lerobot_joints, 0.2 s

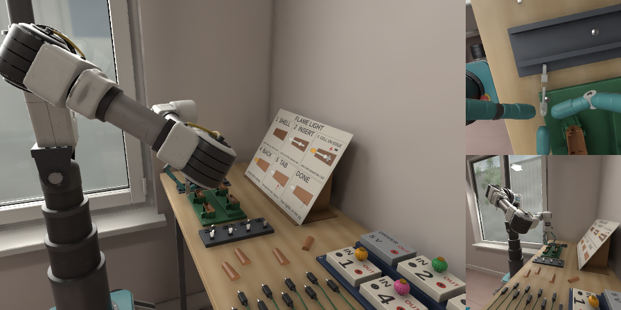R joints 59 25 -89 127 58 -97 141, 367 28 9, 0 1 -100, 75 -66 0, 20, tips 0 -16 167, 14 9 167, -14 8 167. Torso joints 362. Base. Camera 169 -924 492, 34 88 -33, 93 -36 0
{"j1.pos": 58.5, "j2.pos": 25.2, "j3.pos": -89.0, "j4.pos": 127.4, "j5.pos": 57.6, "j6.pos": -97.1, "j7.pos": 141.1, "grip.pos": 11, "thumb_x.pos": 0.0, "thumb_y.pos": -16.2, "thumb_z.pos": 167.1, "index_x.pos": 14.2, "index_y.pos": 8.5, "index_z.pos": 167.1, "middle_x.pos": -14.0, "middle_y.pos": 8.1, "middle_z.pos": 167.3, "t1.pos": 361.7, "forward.pos": 0.0, "left.pos": 0.0, "turn_left.pos": 0.0}

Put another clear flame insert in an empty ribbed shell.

{"j1.pos": 56.5, "j2.pos": 26.1, "j3.pos": -90.1, "j4.pos": 126.5, "j5.pos": 54.4, "j6.pos": -95.1, "j7.pos": 141.6, "grip.pos": 11, "thumb_x.pos": 0.0, "thumb_y.pos": -16.3, "thumb_z.pos": 167.1, "index_x.pos": 14.3, "index_y.pos": 8.6, "index_z.pos": 167.0, "middle_x.pos": -14.1, "middle_y.pos": 8.1, "middle_z.pos": 167.2, "t1.pos": 361.6, "forward.pos": 0.0, "left.pos": 0.2, "turn_left.pos": 0.0}
